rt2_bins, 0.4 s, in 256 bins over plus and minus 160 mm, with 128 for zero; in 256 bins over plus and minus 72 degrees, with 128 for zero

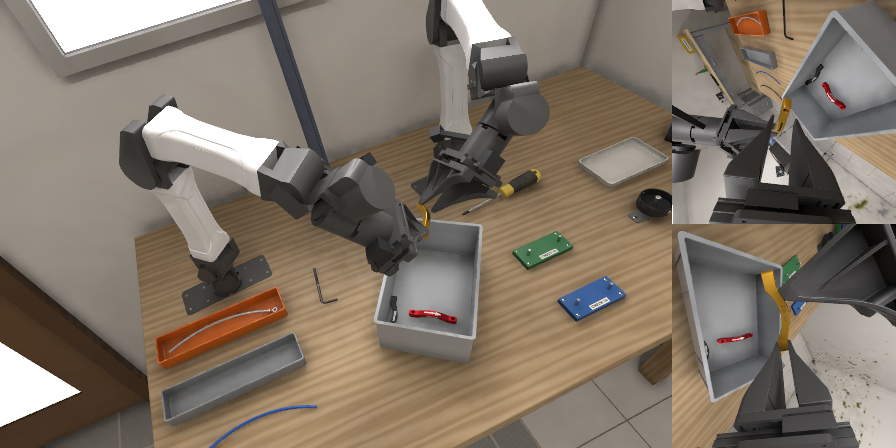R 314 37 209, 30 67 -68, 26 63 73, 12. L 269 88 209, 19 -78 -60, 41 61 -68, 26. Camera 688 -218 744, -64 20 -74, 44 88 -15

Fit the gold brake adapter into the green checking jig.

0 128 128 128 128 128 128 249 126 123 120 128 129 128 167
